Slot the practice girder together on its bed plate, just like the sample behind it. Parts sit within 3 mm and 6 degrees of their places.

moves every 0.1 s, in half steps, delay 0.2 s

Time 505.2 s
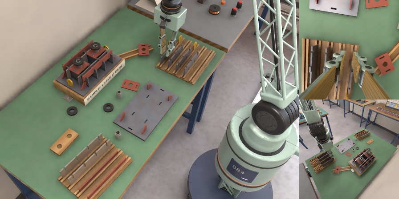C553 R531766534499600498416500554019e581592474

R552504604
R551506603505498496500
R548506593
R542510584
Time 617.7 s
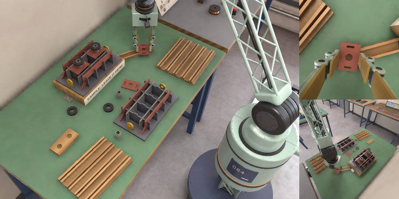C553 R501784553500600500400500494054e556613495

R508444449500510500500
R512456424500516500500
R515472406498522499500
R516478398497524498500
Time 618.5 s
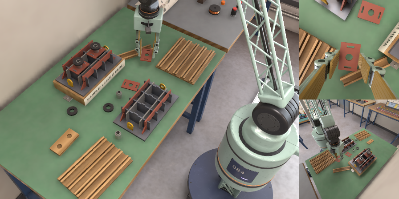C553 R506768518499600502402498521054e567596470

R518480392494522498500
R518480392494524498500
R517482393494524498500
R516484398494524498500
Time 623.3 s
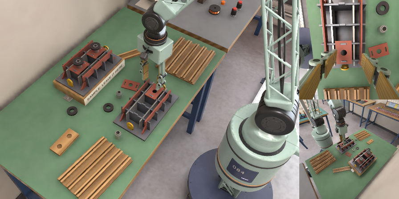C553 R508760476499600500434500575070e577586444

R445522544502572501500
R446520542502570501500
R448522543502568501500
R452528541502564501500
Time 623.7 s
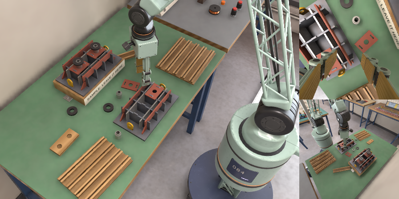C553 R497764485501600499480501598070e565592451

R458534533503556502500
R468552526503540502500
R482566514502524504500
R492566507502510504500
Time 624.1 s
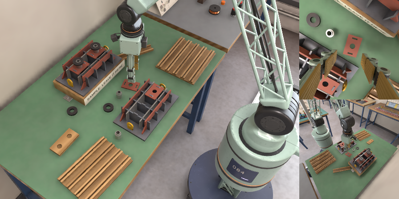C553 R487770493501600499524501597070e554598458

R499554502
R501534498
R501522498
hold
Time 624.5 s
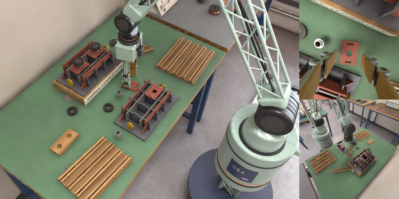C553 R486783494501600499531500595070e547604462

R500504500
hold
hold
R500504500
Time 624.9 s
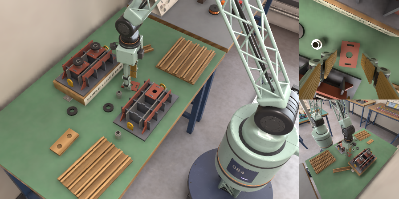C553 R486785494500600500531500595070e547604462

R500512500
R499520502
R499522502
R500516500
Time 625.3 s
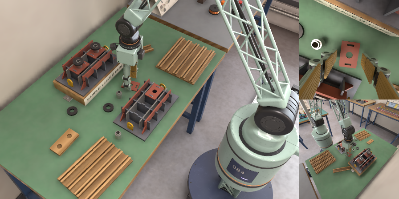C553 R486787494500600500530500595070e545605463

R500510500
R500506500
hold
hold
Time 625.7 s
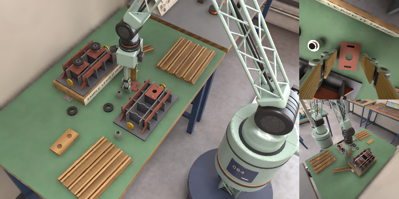C553 R486790494500600500530500595070e543606464

hold
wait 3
R500500500500500500460
R500500500500500500460
R500500500500500500460
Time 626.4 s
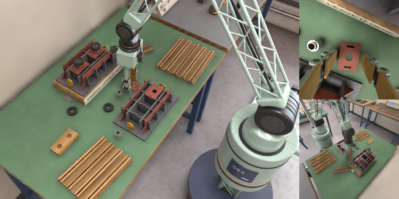C553 R486790494500600500530500595070e543606464

R500500500500500500460
R500500500500500500490
R500500500500500500490
R500500500500500500490
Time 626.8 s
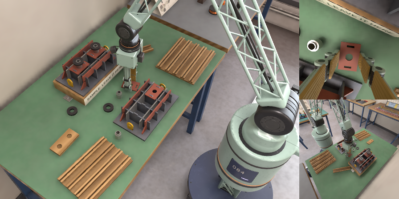C553 R486790494500600500530500595054e543606464

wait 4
R500490500
R500476500
R500454500
R501436498
R502418494500496500500
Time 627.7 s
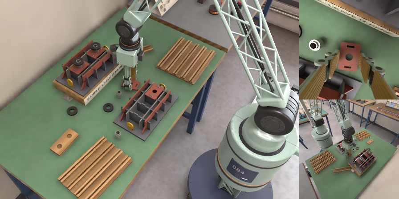C553 R486785494500600500530500595054e547604462

R504416485500488500500
R509430464500472497500
R513452442500456497500
R519472424500444497500
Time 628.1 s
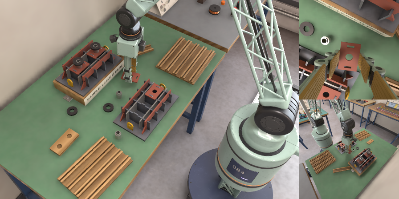C553 R487769491499600500521500598054e558596455

R522482414498434499500
R521486411498432499500
R521488411496430499500
R523488412496432499500
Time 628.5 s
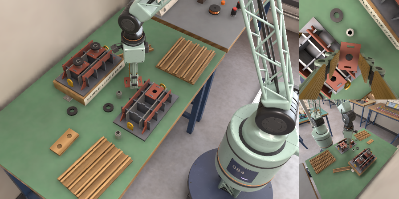C553 R491764471499600502470498595054e564591444

R522490414496434499500
R520496420497438498500
R517506430497446498500
R515518446494460498500
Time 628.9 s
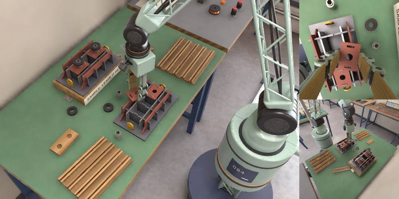C553 R496762454499600502429498571054e570587435

R510528463494472498500
R504528478496482499500
R504518488498490499500
R502506494
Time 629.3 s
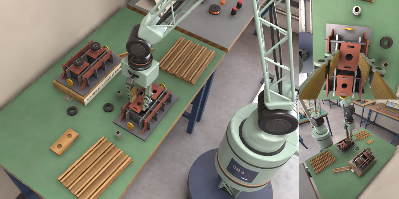C553 R497767447500600500417500556054e567588432

R498502499499498502500
R500500500
hold
R500498500
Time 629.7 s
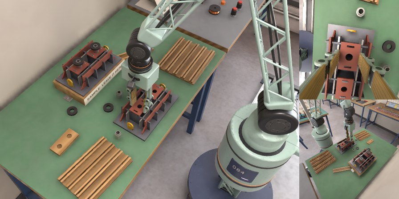C553 R498768447500600500416500555054e567588432

hold
hold
hold
R500508500
R500514500
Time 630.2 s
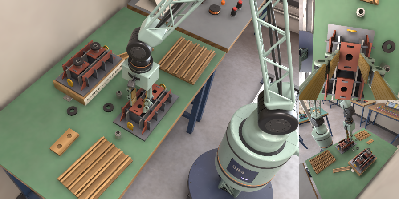C553 R498768447500600500416500555054e567588432

R500516500
R501510498
hold
R498502499
